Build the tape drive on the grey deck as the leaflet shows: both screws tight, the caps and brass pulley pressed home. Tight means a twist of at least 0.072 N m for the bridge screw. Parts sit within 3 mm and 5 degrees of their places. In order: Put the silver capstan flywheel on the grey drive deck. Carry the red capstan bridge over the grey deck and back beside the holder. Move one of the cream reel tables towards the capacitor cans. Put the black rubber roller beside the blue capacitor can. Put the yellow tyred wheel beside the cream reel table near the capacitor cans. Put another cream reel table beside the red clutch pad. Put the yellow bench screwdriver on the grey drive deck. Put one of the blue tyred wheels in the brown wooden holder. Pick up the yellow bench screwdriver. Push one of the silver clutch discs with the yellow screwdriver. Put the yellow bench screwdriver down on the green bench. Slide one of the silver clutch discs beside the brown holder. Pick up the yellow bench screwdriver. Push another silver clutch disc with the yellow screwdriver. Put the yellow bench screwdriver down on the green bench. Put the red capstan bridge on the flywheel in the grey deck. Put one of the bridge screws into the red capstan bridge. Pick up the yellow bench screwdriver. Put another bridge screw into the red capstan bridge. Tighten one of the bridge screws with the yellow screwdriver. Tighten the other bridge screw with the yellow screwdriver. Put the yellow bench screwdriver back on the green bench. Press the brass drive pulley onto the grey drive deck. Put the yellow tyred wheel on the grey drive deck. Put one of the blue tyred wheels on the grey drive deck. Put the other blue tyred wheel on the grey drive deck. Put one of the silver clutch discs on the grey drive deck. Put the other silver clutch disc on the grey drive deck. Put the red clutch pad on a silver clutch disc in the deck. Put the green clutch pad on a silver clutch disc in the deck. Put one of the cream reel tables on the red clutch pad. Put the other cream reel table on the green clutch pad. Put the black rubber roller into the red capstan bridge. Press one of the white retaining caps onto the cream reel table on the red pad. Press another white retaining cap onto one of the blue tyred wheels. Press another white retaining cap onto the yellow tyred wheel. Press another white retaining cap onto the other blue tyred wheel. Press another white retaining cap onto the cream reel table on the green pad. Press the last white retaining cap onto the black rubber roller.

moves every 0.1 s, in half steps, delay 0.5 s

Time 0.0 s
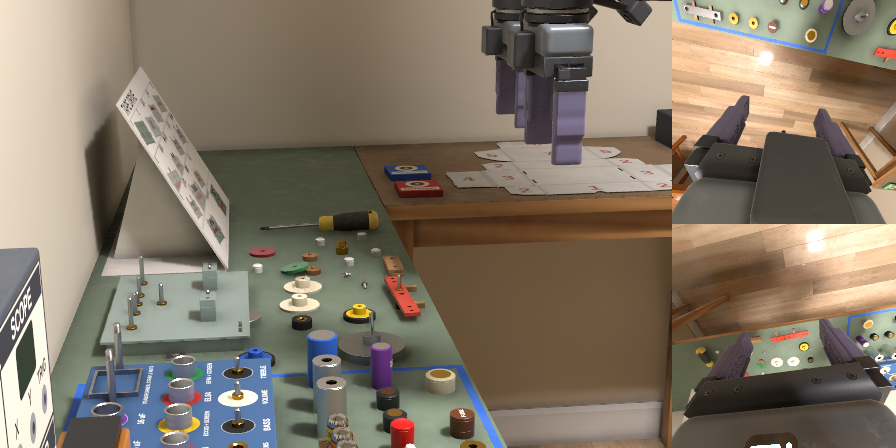C515 R559568616500600500509500400094e644521586 L554561529500600500491500600094e627518477

hold
B501499500
B503495500
B505490500
B508486500
B511481500
B514476500
B516472500
B518468499
B520464499
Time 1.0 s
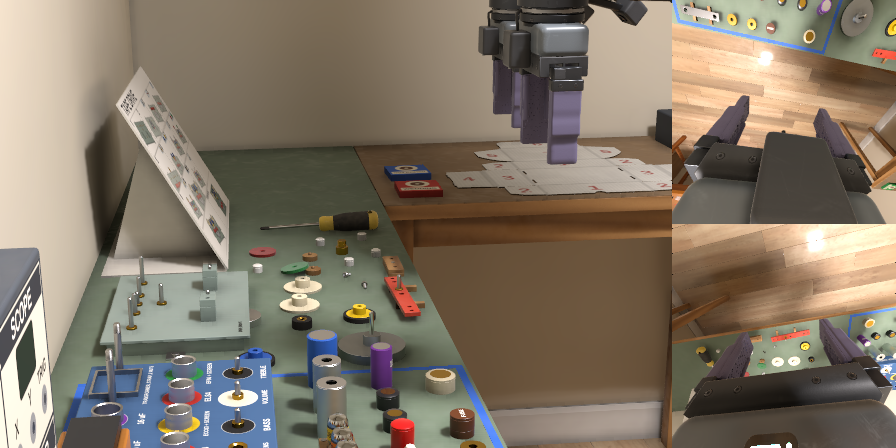C515 R557568618500600500509500400094e642521590 L553561532500600500491500600094e624518480

B523460500
B525457500
B526453500
B528450499
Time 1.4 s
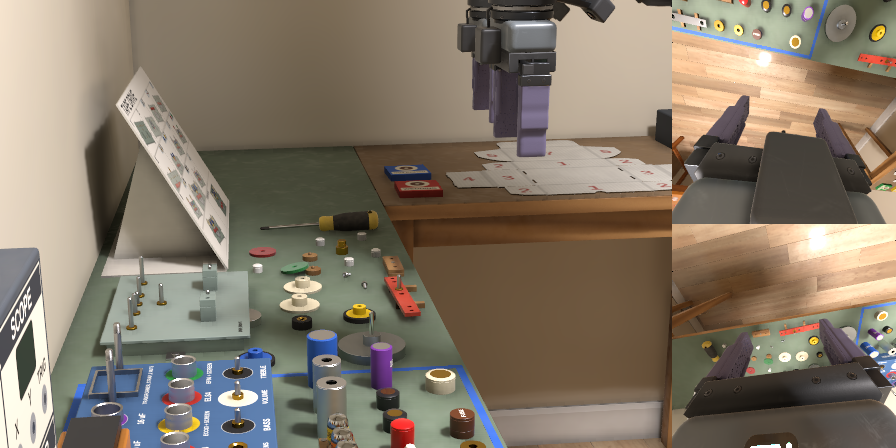C515 R550568629500600500509500400094e634521601 L545561542500600500491500600094e616518492

B530448499
B531445500
B532443500
B533441499
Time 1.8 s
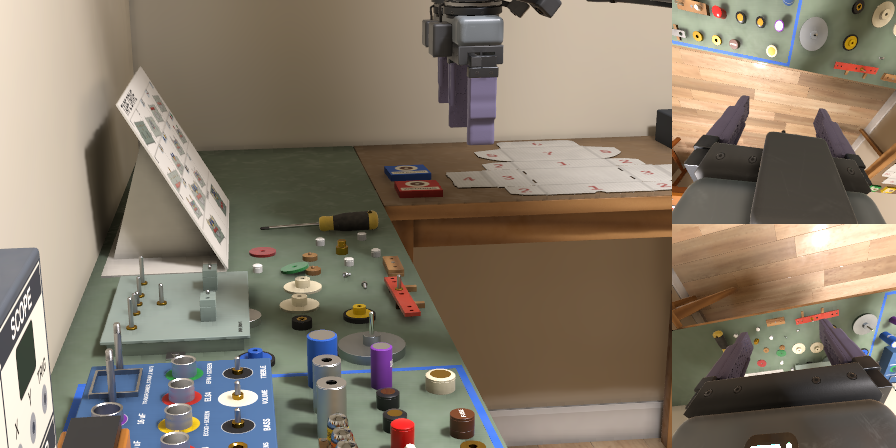C515 R540568644500600500509500400094e625521614 L535561557500600500491500600094e607518505

B534440499
B535439500
B536438500
B536437499
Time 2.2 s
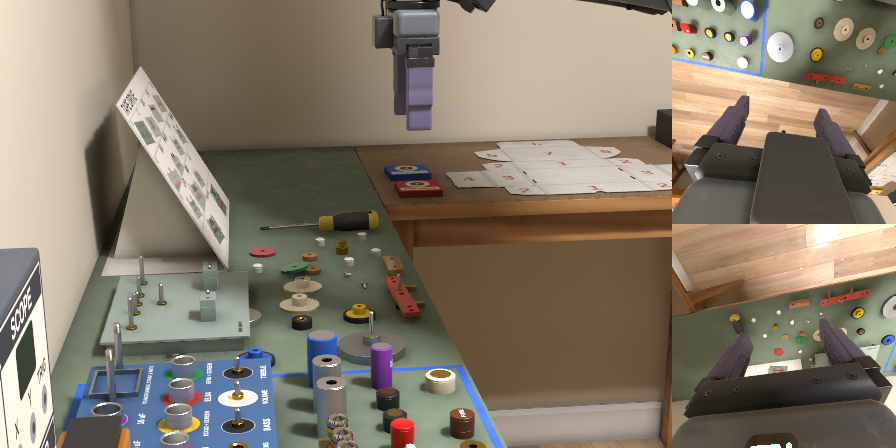C515 R525568666500600500508500400094e610521637 L520561580500600500491500600094e592518527

B536437499
B535437500
B535438500
B535439499
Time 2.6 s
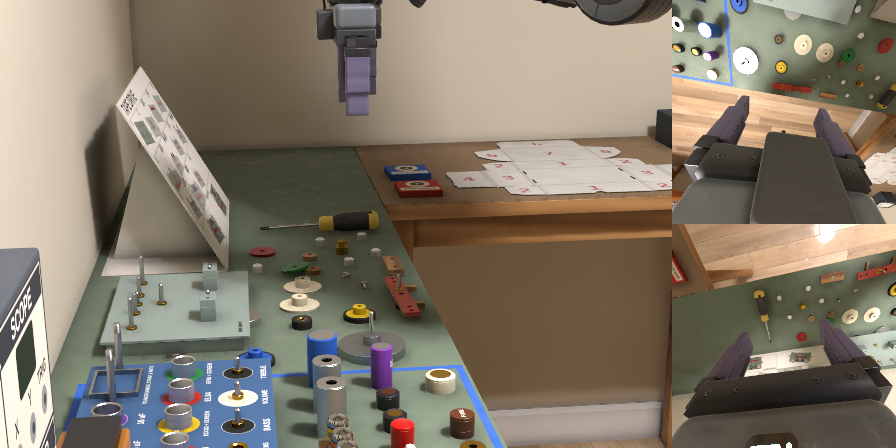C515 R505568695500600500508500400094e588521669 L500561609500600500492500600094e570518559

B534441499
B532443500
B531445500
B530447500
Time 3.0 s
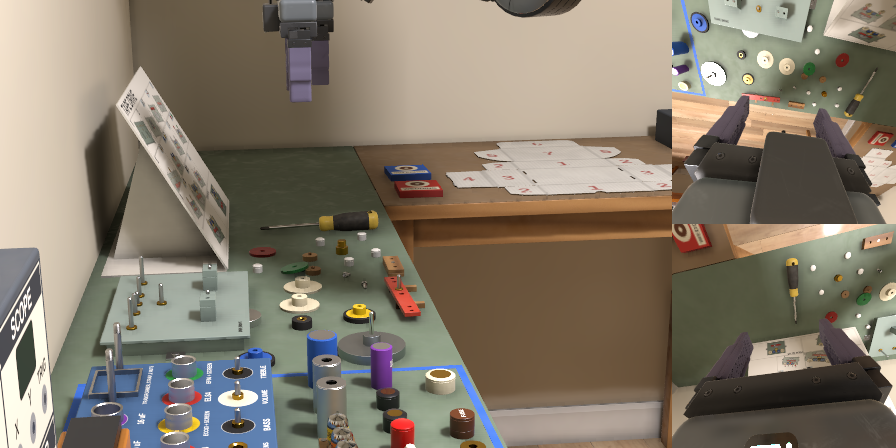C515 R487568722500600500508500400094e570521696 L482561636500600500492500600094e552518586

B529449499
B527452499
B525456500
B523459500
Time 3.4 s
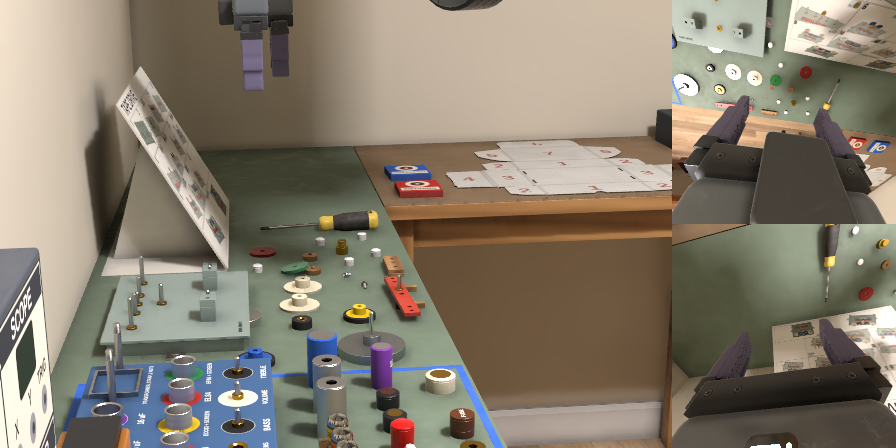C515 R472568745500600500508500400094e557521714 L466561658500600500492500600094e539518605

B521463500
B519467500
B517471500
B514475499
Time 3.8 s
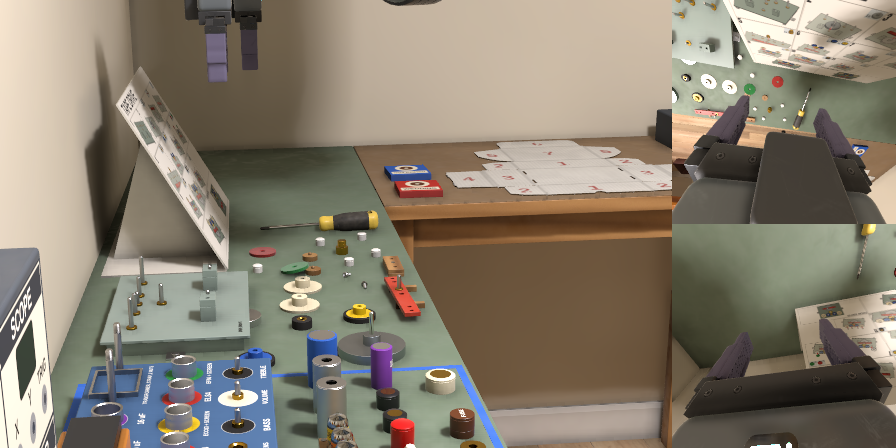C515 R457568767500600500508500400094e542521736 L452561680500600500492500600094e524518627

B511480499
B509484500
B507489500
B504494500
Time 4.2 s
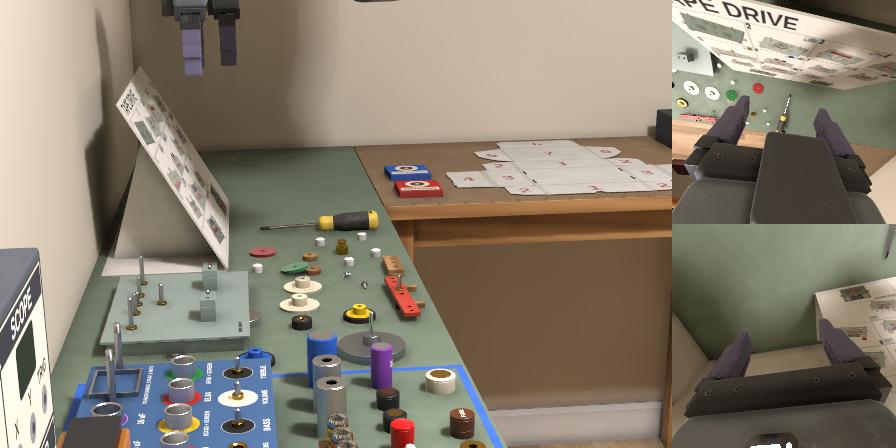C515 R445568784500600500508500400094e529521755 L440561698500600500492500600094e511518646

hold
hold
hold
hold
